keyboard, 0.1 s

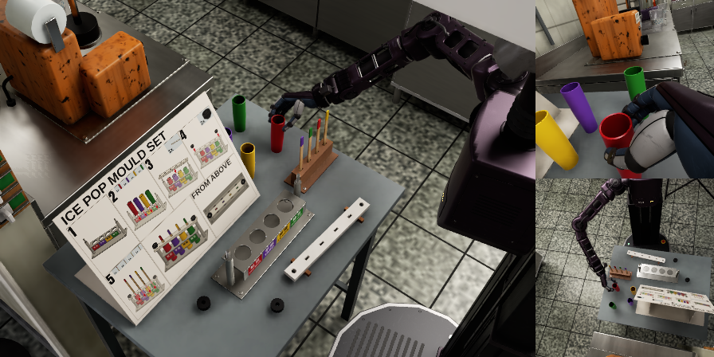R 36 1122 1028, -53 60 -60, -75 0 67, 31, tips 13 18 104, 18 61 105, 3 62 105, -10 56 102, -23 58 92. Base. Camera 1220, 0 80 60, 100 -1 0

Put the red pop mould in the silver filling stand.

> r2 x15 thumb -1 -1 0
